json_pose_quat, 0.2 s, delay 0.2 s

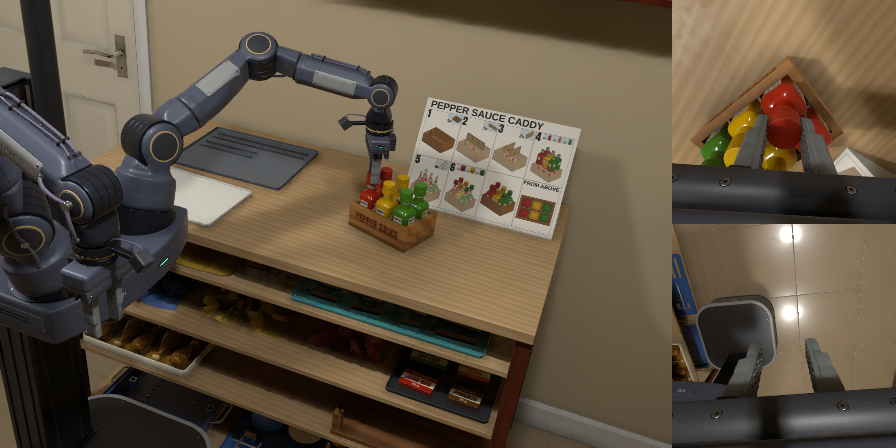R 350 -330 242, 0 0 -100, 0 -100 0, 40. L 480 546 148, 0 0 -100, -46 89 0, 29. Base. Camera 984 -1031 962, -30 81 -50, 92 39 7
{"right": {"position": [0.350, -0.330, 0.242], "rotation": [0.000, -1.000, 0.001, 0.001], "gripper": 0.040}, "left": {"position": [0.480, 0.546, 0.148], "rotation": [0.000, 0.236, -0.972, 0.000], "gripper": 0.029}, "base": [0.000, 0.000, 0.000]}

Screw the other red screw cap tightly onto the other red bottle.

{"left": {"position": [0.480, 0.547, 0.147], "rotation": [0.001, 0.236, -0.972, -0.001], "gripper": 0.044}}
